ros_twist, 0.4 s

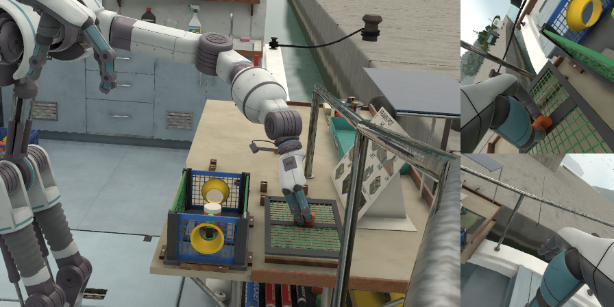R 503 -689 1417, 0 0 -100, 100 0 0, 119, tips 21 -14 152, 30 130 154, 6 130 155. L 873 -135 972, 38 8 -92, -20 98 0, 8, tips 21 -43 153, 29 -71 155, 6 -72 154. Base. Camera 1020 -1632 1659, -22 92 -33, 97 25 6

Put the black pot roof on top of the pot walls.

right_twist: {linear: {x: 0.000, y: 0.000, z: 0.000}, angular: {x: 0.00, y: 0.00, z: 0.00}}
right_gripper: {position: 0.119}
right_thumb: {thumb_x: 0.000, thumb_y: 0.000, thumb_z: 0.000}
right_index: {index_x: 0.000, index_y: 0.000, index_z: 0.000}
right_middle: {middle_x: 0.000, middle_y: 0.000, middle_z: 0.000}
left_twist: {linear: {x: -0.071, y: -0.030, z: 0.220}, angular: {x: 0.00, y: 0.00, z: 0.00}}
left_gripper: {position: 0.000}
left_thumb: {thumb_x: 0.000, thumb_y: 0.000, thumb_z: 0.000}
left_index: {index_x: 0.000, index_y: 0.000, index_z: 0.000}
left_middle: {middle_x: 0.000, middle_y: 0.000, middle_z: 0.000}
cmd_vel: {linear: {x: 0.000, y: 0.000}, angular: {z: 0.000}}
